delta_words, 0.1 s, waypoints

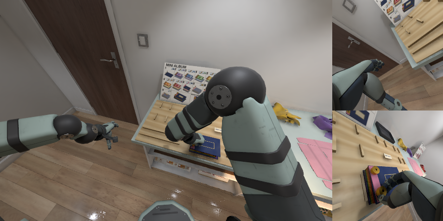R 151 547 294, 0 100 1, 96 0 28, 15, tips 13 23 104, 20 53 105, 5 49 104, -9 36 47. L -268 500 308, -1 100 -1, 7 -1 -100, 81, tips 13 25 94, 18 -104 95, 4 -105 96, -11 -105 93. Base. Camera 616, 0 71 71, 100 0 0

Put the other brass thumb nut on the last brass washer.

R right 1 down 2 near 1 tipnear 1 cw 28 close 14t503517495i499493498m500495497r500500500 L right 1t500501500i500501500m500500500r500501501 B500500500
